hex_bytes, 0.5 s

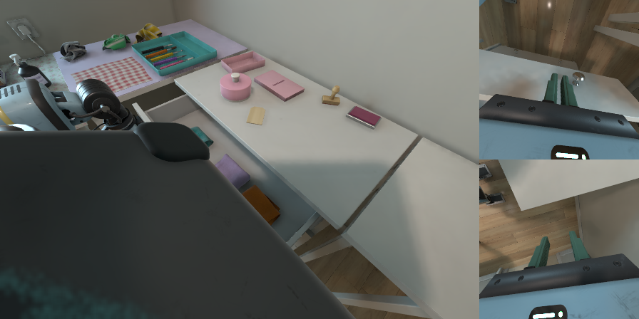R 469 280 -73, 14 98 13, 76 -19 62, 40. L -305 453 374, 10 99 10, -64 -2 77, 8. Base. Head 50 54. Camera 1227, 0 81 59, 100 0 0

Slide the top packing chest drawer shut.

800800800800800800A398227FA87C7FF7F5803EAA800800800800800
